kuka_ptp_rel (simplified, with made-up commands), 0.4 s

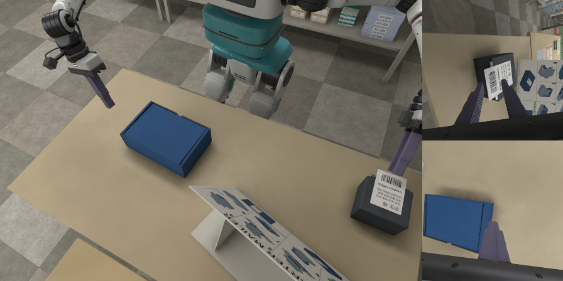R joints 96 36 -93 72 -73 78 -146, 584 -168 160, 7 31 -95, 3 -95 -31, 0. L joints 101 133 -111 103 -71 35 -128, 309 654 96, 76 8 -64, 64 7 77, 38. Torso joints 342. Base. Camera 874 469 823, -43 -35 -83, -56 83 -6

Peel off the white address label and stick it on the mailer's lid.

R: PTP_REL {A1 -0.20, A2 -0.38, A3 -0.06, A4 -0.65, A5 0.01, A6 0.00, A7 -0.29}
R: GRIP(0.3)
L: PTP_REL {A1 0.08, A2 -2.68, A3 -1.01, A4 -1.08, A5 -1.25, A6 -1.42, A7 1.94}
L: GRIP(4.2)
SET_torso({t1 0.9})
